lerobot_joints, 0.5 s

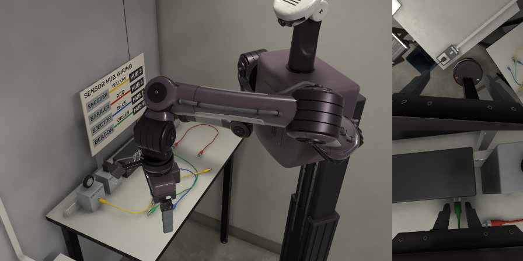R joints -5 13 50 80 -30 -63 27, 352 -606 49, 23 -24 -94, -72 -69 0, 30. L joints 138 30 -129 85 -84 41 133, 527 227 500, 0 0 -100, 0 -100 0, 110. Torso joints 926. Base. Camera 652 844 1146, -27 -78 -57, -95 32 0
{"right_j1.pos": -5.3, "right_j2.pos": 12.6, "right_j3.pos": 50.1, "right_j4.pos": 79.8, "right_j5.pos": -29.6, "right_j6.pos": -62.9, "right_j7.pos": 27.3, "right_grip.pos": 27, "left_j1.pos": 137.9, "left_j2.pos": 30.0, "left_j3.pos": -128.9, "left_j4.pos": 85.3, "left_j5.pos": -83.9, "left_j6.pos": 40.6, "left_j7.pos": 133.3, "left_grip.pos": 100, "t1.pos": 926.1, "forward.pos": 0.0, "left.pos": 0.0, "turn_left.pos": 0.0}

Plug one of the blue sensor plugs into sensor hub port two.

{"right_j1.pos": -5.0, "right_j2.pos": 9.0, "right_j3.pos": 54.6, "right_j4.pos": 87.8, "right_j5.pos": -38.5, "right_j6.pos": -67.6, "right_j7.pos": 25.7, "right_grip.pos": 27, "left_j1.pos": 137.9, "left_j2.pos": 29.9, "left_j3.pos": -128.9, "left_j4.pos": 85.3, "left_j5.pos": -83.9, "left_j6.pos": 40.6, "left_j7.pos": 133.3, "left_grip.pos": 100, "t1.pos": 926.0, "forward.pos": 0.0, "left.pos": 0.0, "turn_left.pos": 0.0}
